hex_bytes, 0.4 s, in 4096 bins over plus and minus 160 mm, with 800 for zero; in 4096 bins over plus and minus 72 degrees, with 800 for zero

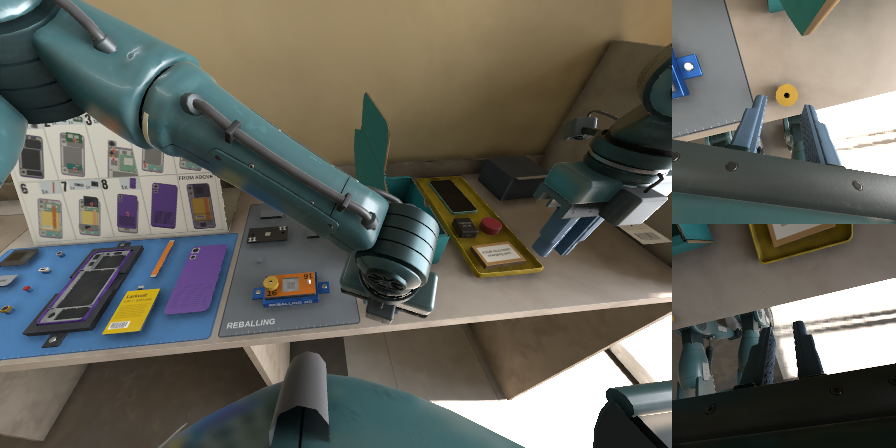R 306 255 235, 1 100 -1, 100 -1 10, 20. L 74 359 208, 10 95 29, 94 1 -34, 35. Base. Head -6 42. Camera 1210, 0 67 74, 100 0 0

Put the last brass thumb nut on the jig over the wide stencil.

800800800800800800D1E81083785B8038057F7AD5800800800800800
